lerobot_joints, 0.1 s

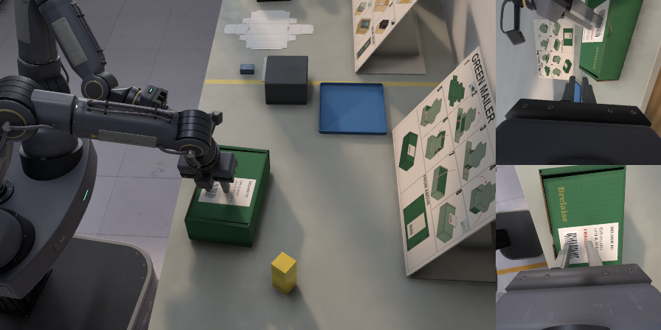R joints -42 51 -36 67 23 69 -81, 557 14 85, 4 24 -97, 100 0 4, 30. L joints -33 10 -14 140 29 -42 -122, 471 131 139, 94 -10 -33, -33 0 -94, 12. Torso joints 395. Base. Camera 852 -736 1039, -19 64 -74, 98 21 -6
{"right_j1.pos": -42.1, "right_j2.pos": 51.0, "right_j3.pos": -36.3, "right_j4.pos": 66.8, "right_j5.pos": 22.6, "right_j6.pos": 69.4, "right_j7.pos": -81.4, "right_grip.pos": 27, "left_j1.pos": -33.5, "left_j2.pos": 9.8, "left_j3.pos": -13.7, "left_j4.pos": 140.1, "left_j5.pos": 29.5, "left_j6.pos": -41.6, "left_j7.pos": -122.3, "left_grip.pos": 11, "t1.pos": 395.3, "forward.pos": 0.0, "left.pos": 0.0, "turn_left.pos": 0.0}

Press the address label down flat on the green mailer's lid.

{"right_j1.pos": -42.0, "right_j2.pos": 50.5, "right_j3.pos": -36.4, "right_j4.pos": 66.5, "right_j5.pos": 22.2, "right_j6.pos": 70.3, "right_j7.pos": -81.2, "right_grip.pos": 28, "left_j1.pos": -33.4, "left_j2.pos": 9.7, "left_j3.pos": -13.7, "left_j4.pos": 140.0, "left_j5.pos": 29.6, "left_j6.pos": -41.4, "left_j7.pos": -122.5, "left_grip.pos": 11, "t1.pos": 395.0, "forward.pos": 0.0, "left.pos": 0.0, "turn_left.pos": 0.0}
